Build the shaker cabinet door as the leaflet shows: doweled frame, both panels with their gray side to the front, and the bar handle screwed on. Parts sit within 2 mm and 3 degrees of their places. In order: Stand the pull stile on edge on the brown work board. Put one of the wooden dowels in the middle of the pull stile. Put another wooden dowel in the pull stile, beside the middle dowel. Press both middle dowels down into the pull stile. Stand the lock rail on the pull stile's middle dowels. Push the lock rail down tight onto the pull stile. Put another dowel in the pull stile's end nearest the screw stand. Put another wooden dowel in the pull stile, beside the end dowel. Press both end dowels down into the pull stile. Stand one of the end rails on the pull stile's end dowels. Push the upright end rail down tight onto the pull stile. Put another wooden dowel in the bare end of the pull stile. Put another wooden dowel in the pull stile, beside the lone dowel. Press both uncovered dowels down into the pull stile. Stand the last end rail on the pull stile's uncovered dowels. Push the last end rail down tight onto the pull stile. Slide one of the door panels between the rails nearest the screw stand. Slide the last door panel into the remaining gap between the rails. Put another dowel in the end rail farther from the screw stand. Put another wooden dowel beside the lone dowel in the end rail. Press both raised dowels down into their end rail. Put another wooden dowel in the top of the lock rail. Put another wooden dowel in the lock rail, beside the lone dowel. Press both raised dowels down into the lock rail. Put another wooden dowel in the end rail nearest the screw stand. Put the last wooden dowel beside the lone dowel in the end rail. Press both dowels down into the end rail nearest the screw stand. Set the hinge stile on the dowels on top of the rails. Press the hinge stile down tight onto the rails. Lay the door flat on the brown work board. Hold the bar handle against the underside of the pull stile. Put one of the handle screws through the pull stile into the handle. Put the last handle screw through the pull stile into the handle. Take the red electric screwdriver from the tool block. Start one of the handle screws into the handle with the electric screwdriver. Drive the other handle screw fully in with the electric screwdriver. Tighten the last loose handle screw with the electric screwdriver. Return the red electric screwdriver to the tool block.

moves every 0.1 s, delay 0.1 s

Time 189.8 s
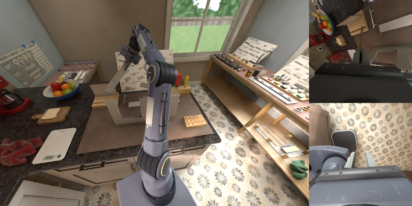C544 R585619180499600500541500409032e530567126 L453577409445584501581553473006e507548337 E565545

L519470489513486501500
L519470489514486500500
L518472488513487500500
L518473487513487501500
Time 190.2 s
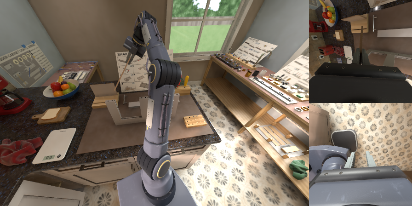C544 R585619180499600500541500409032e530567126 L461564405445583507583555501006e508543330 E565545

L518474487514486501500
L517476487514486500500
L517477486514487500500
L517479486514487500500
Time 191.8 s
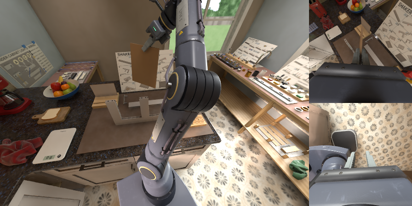C544 R585619180499600500541500409032e530567126 L490540380435572525546511588006e520534298 E565545

L516502481513487497500
L516505481513486497500
L516507481513486497500
L516510480513486497500
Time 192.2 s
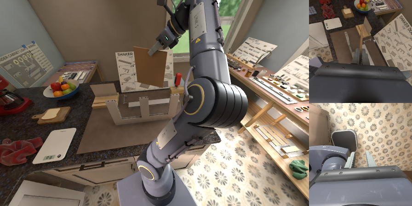C544 R585619180499600500541500409032e530568126 L497541372434570527528490595006e528536289 E565545

L516511480513487496500
L516514480513486496500
L516516480513486495500
L516519479513486495500
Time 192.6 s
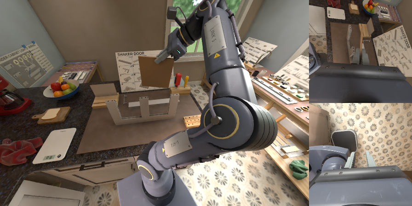C544 R585619180499600500541500409032e530568126 L503547364432569527508471595006e537540280 E565545

L515520479512486495500
L512522483510488496500
L509522488507491497500
L504521494
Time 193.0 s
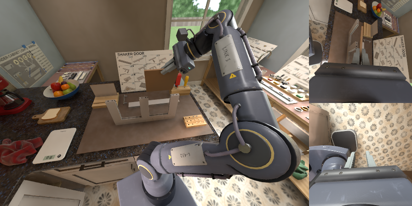C544 R585619180499600500541500409032e529568126 L509556356432569526489456589006e546547271 E565545

L501517498
L499511500
L499503500500500500500
hold
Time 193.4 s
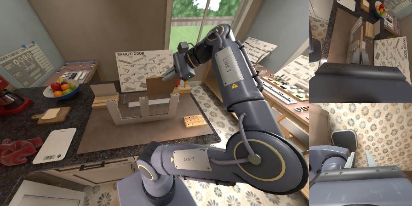C544 R585619180499600500541500409032e530568126 L510562355432569525487455588006e549550268 E565545

hold
L498500501501500500500
hold
hold
L499499500
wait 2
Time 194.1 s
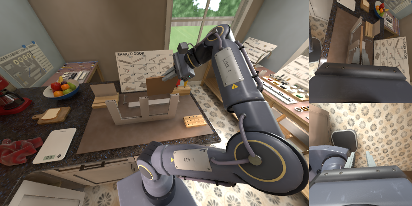C544 R585619180499600500541500409032e530568126 L510562355432569525486454588006e549550268 E565545

hold
hold
L498500501
L498500502
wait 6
L499504500
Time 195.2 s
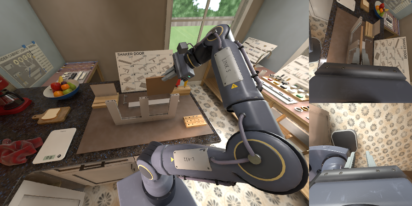C544 R585619180499600500541500409032e530568126 L510562355432569525486454588006e549550268 E565545

L499508500
L500508500
L499507500
L497504500
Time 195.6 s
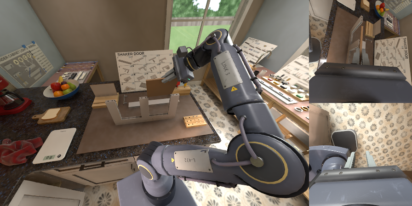C544 R585619180499600500541500409032e530568126 L510565355432569525486454588006e550551267 E565545

L496502500e496498499
L498501500500500501500
L500502500499500502500
L502502500499499503500
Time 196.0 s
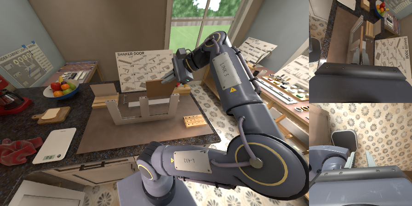C544 R585619180499600500541500409032e530568126 L510566355432568526487454588006e549551267 E565545

L502502501499499503500
L500500504497499502500
L498498508494500500500
L496495515489500499500
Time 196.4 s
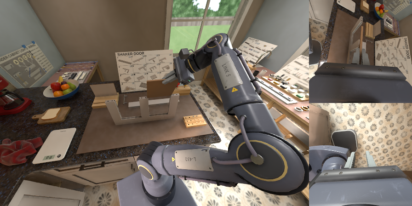C544 R585619180499600500541500409032e529568127 L511566356430567523488456589006e551552268 E565545

L496494521485500498500
L495494526483499497500
L495495528482499497500
L495498527483500497500
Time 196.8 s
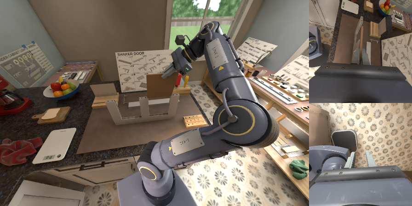C544 R585619180499600500541500409032e530568126 L510563365431572508487477596006e548547284 E565545

L495499526484500498500
L495499520488500498500
L496499514492500499500
hold
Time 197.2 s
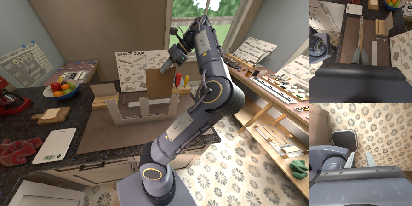C544 R585619180499600500541500409032e530568126 L509563374434574492486498599006e543546304 E565545

L499499501499500500500
hold
hold
hold
hold
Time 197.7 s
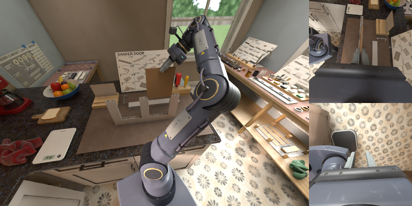C544 R585619180499600500541500409032e530568126 L509563375434574491486500599006e543546307 E565545

hold
L499500499
hold
L499499499
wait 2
L499507500
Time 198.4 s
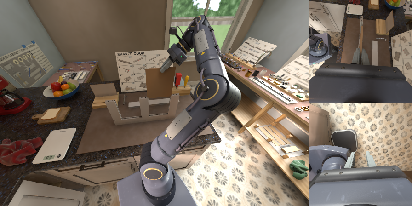C544 R585619180499600500541500409032e530567126 L509563375434574491486500599006e543546307 E565545

L499515500
L499525499
L499532499
L499536499
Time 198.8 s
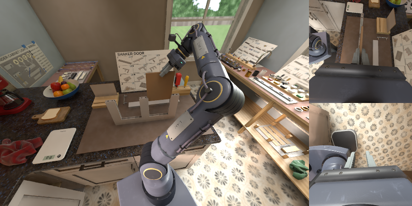C544 R585619180499600500541500409032e530567126 L509571375434574491486499599006e544547305 E565545

L499537500
L500537500
L499536500
L499536499
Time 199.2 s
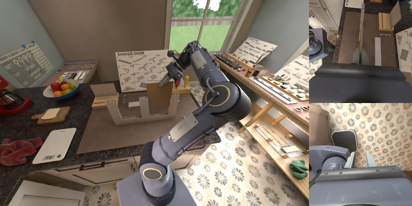C544 R585619180499600500541500409032e530568126 L509587375433574491486500599006e549549303 E565545

L499535499
L499533500
L499530500
L499523500
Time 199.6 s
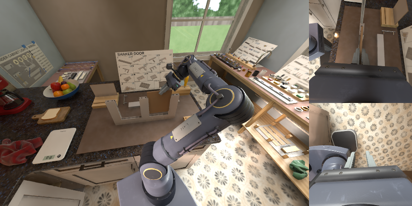C544 R585619180499600500541500409032e529568126 L509602375433574491486500599006e552552303 E565545

L499516500
L499511499
L500508499
L499504500
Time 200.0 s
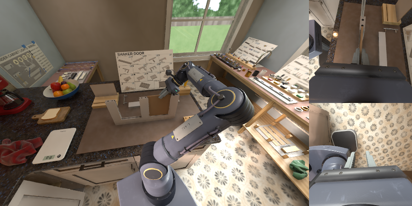C544 R585619180499600500541500409032e529568126 L509609375433574491486500599006e555554303 E565545

L499501500
hold
hold
L499500500500500499519
hold
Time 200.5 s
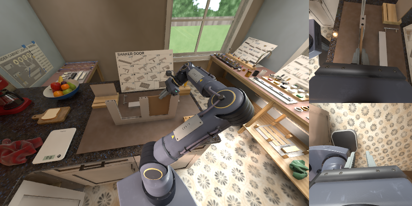C544 R585619180499600500541500409032e530567126 L509609375433574491486500599006e555554304 E565545

hold
L499500499500500500500
hold
hold
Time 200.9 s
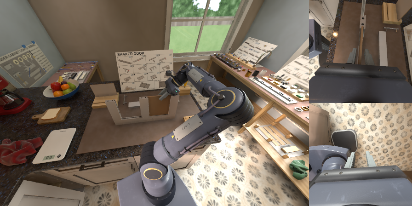C544 R585619180499600500541500409032e530568126 L509609375434574491486500599025e555554303 E565545

L500496501
L502489501
L504478502
L507466503
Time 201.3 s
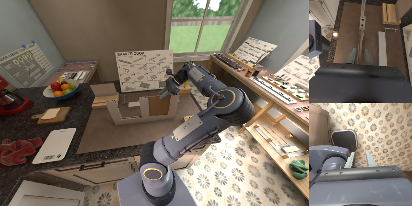C544 R585619180499600500541500409032e530568126 L510606375434574491486500599025e554554303 E565545

L497461508
L478465516500500501500
L462471524500499502500
L455477527500499503500
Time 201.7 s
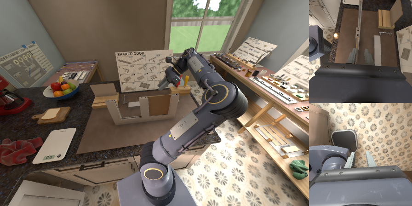C544 R585619180499600500541500409032e529568126 L506592380433574491486499599025e550551306 E565545

L453484528
L453491528501500502500
L452499528501500503500
L453508528501500503500
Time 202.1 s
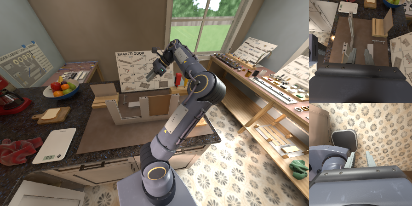C544 R585619180499600500541500409032e530568126 L487586392431572491485499599025e542550320 E565545

L454516528501500502500
L456522526501500502500
L458528524501500502500
L461534523501500502500
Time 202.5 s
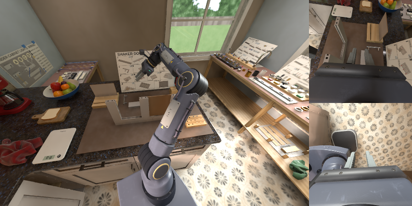C544 R585619180499600500541500409032e530568126 L468593404429569490485498599025e535555333 E565545

L465537521
L467540520501500501500
L468541519501500501500
L471541517501501501500
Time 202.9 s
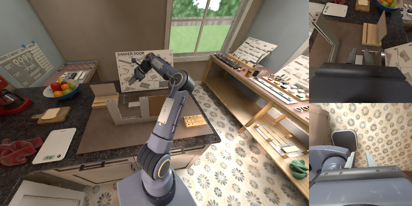C544 R585619180499600500541500409032e530568126 L454608413427568490484497599025e530564346 E565545

L477536514501501501500
L484527510501500501500
L491515505
hold
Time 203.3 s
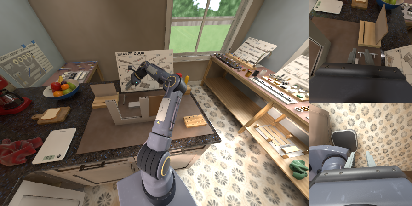C544 R585619180499600500541500409032e530568126 L445621418426567491484496599025e525573355 E565545

hold
L501500499
hold
hold
hold
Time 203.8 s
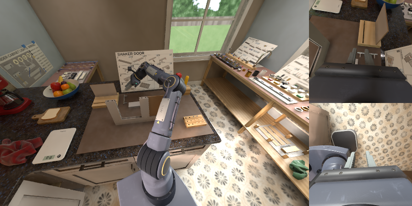C544 R585619180499600500541500409032e530567126 L445622418426567491484496599025e525574356 E565545

L500499499
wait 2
L500499499
hold
B499501499
B492506498
B481515497
B470523495
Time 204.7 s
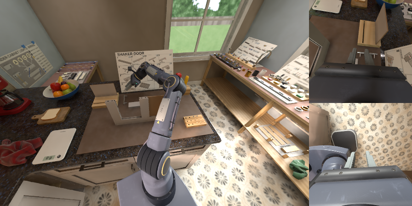C544 R585619180499600500541500409032e529568126 L444622418426567491484496599025e524574356 E565545

B466527494
B471522495
B483514497
hold
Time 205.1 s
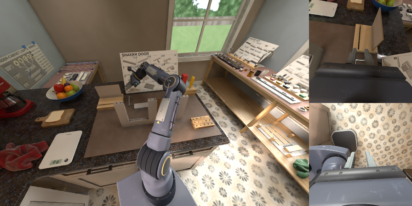C544 R586619180500600500541500409032e531568126 L445623418427567491484496599025e526574355 E565545

hold
hold
hold
L498499499
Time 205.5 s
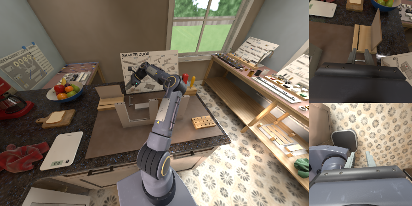C544 R585619180499600500541500409032e529568126 L445622418426567491484496599025e525574356 E565545

L499496498501502502500
L500491497502505504500
L499484495503509507500
L498478493505512510500
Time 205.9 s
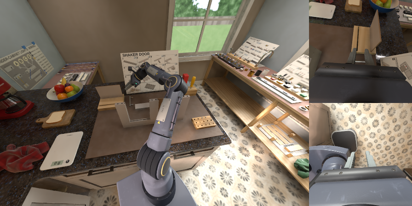C544 R585619180499600500541500409032e530567126 L445621418424565494487494599025e527572354 E565545

L498476492506513512500
L498475493506514513500
R500500499 L498474493505514513500
L498474493505514513500
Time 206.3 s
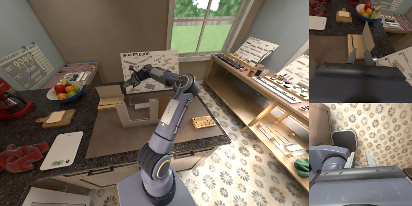C544 R585619180499600500541500409032e530567126 L444612415416552514507486599025e537566344 E565545

L498474492506514513500
L499474493506514513500
L499475494505514513500
L499479496505513511500
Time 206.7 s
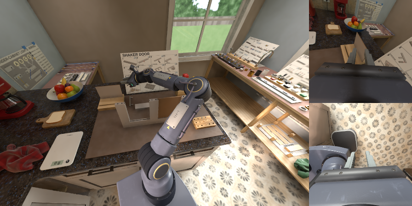C544 R586619180499600500541500409032e530567126 L443601413413534535530481594025e546565336 E565545

L495499506501503502500
L492521518497492494500
L491533525495486489500
L492536524495485487500
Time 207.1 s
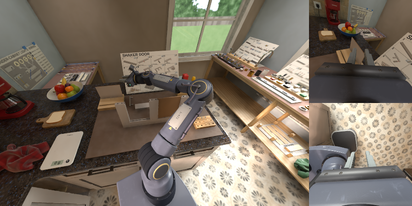C544 R585619180499600500541500409032e530568126 L442600415413529540536482591025e547568338 E565545

L493533521495486487500
L494533522494486487500
L494533523494486487500
L494533522495486487500
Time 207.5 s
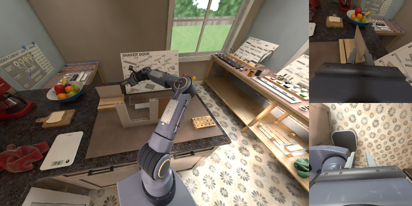C544 R586619180499600500541500409032e530568126 L439614425414547518512485598025e533573351 E565545

L495532521495487487500
L495531520495487488500
L490529514497490491500
L483529508498493493500
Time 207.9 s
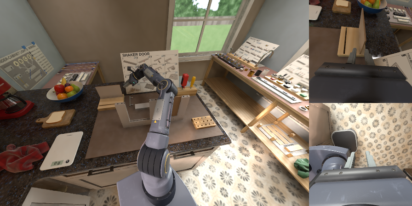C544 R586619180499600500541500409032e530568126 L437628434422562497491493599025e515586364 E565545

L502500499500500499500
hold
hold
hold
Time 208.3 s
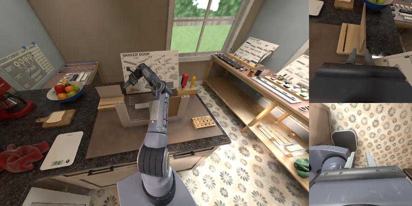C544 R585619180499600500541500409032e530568126 L437630435424565495487493599025e511589366 E565545

hold
L499499500500500500500
L499495499
L499492499
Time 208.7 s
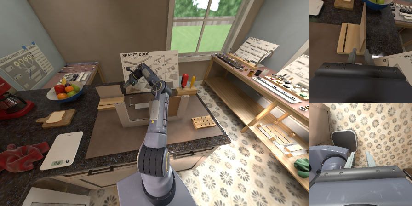C544 R585619180499600500541500409032e530567126 L437630435424565494487493599025e510588366 E565545

L499490498
hold
hold
hold
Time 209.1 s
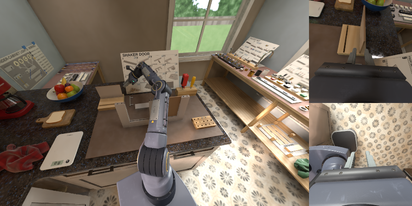C544 R586619180499600500541500409032e530567126 L437627435424565494487493599025e511587365 E565545

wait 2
Le496495499
Le492490497
Le490488497
Le489490497
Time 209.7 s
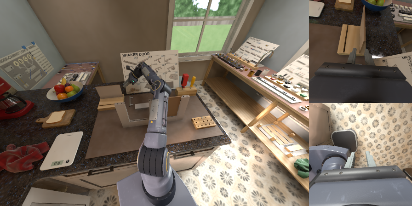C544 R586619180499600500541500409032e530567126 L437627435424565494487494599025e509585365 E565545

Le488490497
Le488491497
Le488491497
Le487493497
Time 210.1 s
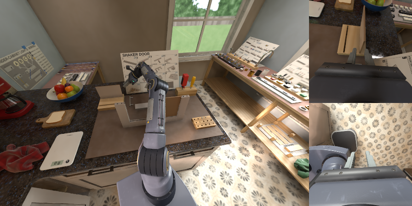C544 R586619180499600500541500409032e530567126 L437627435424565494487494599025e504581364 E565545

Le486494497
Le486494497
Le486494497
Le486496498
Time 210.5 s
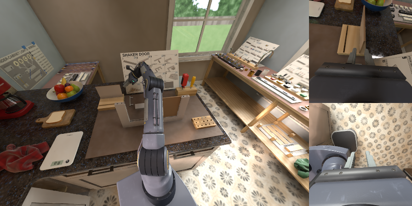C544 R586619180499600500541500409032e530567126 L437627435424565495487494599025e499578362 E565545

hold
hold
hold
hold
hold
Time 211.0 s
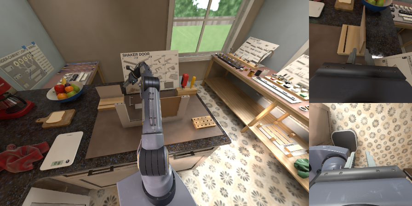C544 R586619180499600500541500409032e530567126 L437627435424565494487493599025e495577362 E565545

hold
hold
hold
hold
L499499498
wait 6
L495503499500500498507
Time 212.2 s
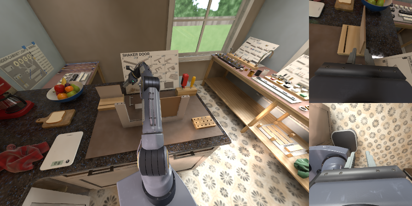C544 R586619180499600500541500409032e530567126 L437627434424565495487493599025e495577362 E565545

L489507500500499496500
L483511500500498495500
L481513500501498494500
L483513500501499494500
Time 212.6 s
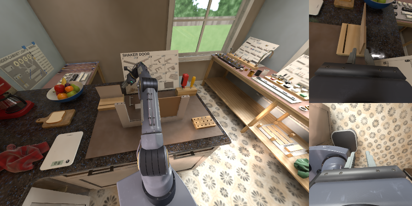C544 R586619180499600500541500409032e530567126 L433630435427568493486494599028e492580363 E565545

L487509499501499495500
L493505499
L497502499500500499500
L496503499
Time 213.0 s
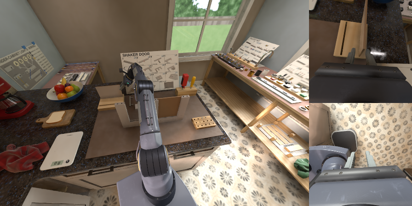C544 R586619180499600500541500409032e530567126 L427634435432573493483495598032e487583364 E565545

L492506498
L490509498
L491509498
L495505499
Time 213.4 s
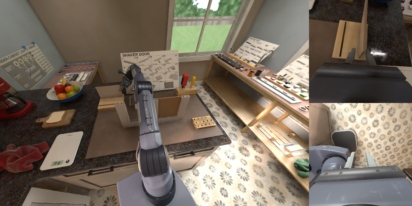C544 R586619180499600500541500409032e530567126 L424637435432573493484495599032e485585364 E565545

hold
L500499499
L500499498500500500468
hold
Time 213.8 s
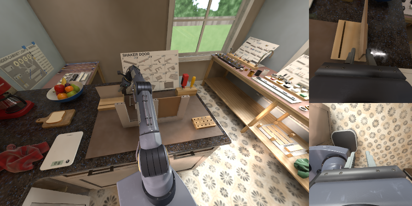C544 R586619180499600500541500409032e530567126 L423639435432573493484495599032e485586364 E565545

hold
hold
hold
hold
